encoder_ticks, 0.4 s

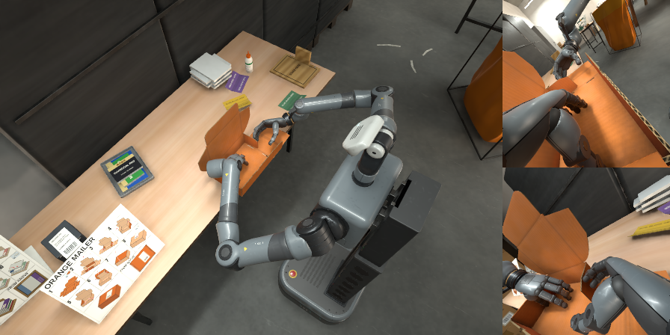R joints 18 74 -35 110 140 -24 8, 526 -154 963, -12 94 -31, 99 9 -10, 62, tips 17 8 123, 27 87 124, 6 86 124, -16 86 121. L joints 47 47 -52 104 84 -59 -32, 538 32 916, 2 -4 -100, -9 100 -4, 96, tips 17 13 122, 29 -106 124, 6 -107 125, -18 -107 121. Torso joints 688. Base. Camera 10 598 2237, 32 -40 -86, -82 -57 -4
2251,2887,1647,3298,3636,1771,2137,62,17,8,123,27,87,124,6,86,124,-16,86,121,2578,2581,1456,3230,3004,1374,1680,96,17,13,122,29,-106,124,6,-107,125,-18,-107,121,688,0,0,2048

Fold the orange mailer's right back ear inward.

2332,2865,1554,3317,3583,1836,2198,61,17,8,123,27,85,125,6,86,124,-16,86,121,2578,2571,1445,3214,3000,1373,1680,88,19,8,122,29,-106,124,6,-108,125,-18,-107,121,687,0,0,2048
